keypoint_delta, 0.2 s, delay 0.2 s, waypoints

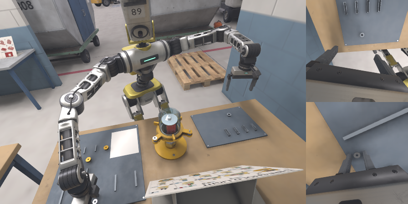R -305 664 218, 0 100 0, 1 0 100, 34. L 423 498 681, 0 100 0, -99 0 15, 110. Base. Camera 676, -6 63 78, 100 10 0

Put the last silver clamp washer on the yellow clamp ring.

R500499500500500533500500465 L500500500500500501500500499 B500500500
